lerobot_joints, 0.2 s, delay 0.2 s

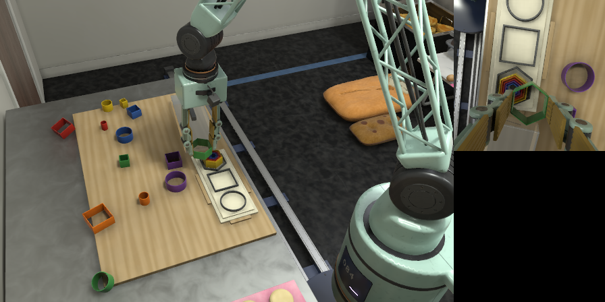R joints 48 23 126 1 30 40, 423 -430 104, 2 -1 -100, 100 1 2, 56. Torso joints 23. Base. Camera 683 443 925, -27 -68 -68, -93 35 1
{"j1.pos": 48.0, "j2.pos": 23.0, "j3.pos": 126.0, "j4.pos": 1.4, "j5.pos": 29.9, "j6.pos": 40.4, "grip.pos": 32, "t1.pos": 22.9, "forward.pos": 0.0, "left.pos": 0.0, "turn_left.pos": 0.0}

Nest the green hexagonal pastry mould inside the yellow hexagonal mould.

{"j1.pos": 49.3, "j2.pos": 22.2, "j3.pos": 128.9, "j4.pos": 0.2, "j5.pos": 29.0, "j6.pos": 40.3, "grip.pos": 29, "t1.pos": 22.9, "forward.pos": -0.1, "left.pos": 0.0, "turn_left.pos": 0.0}
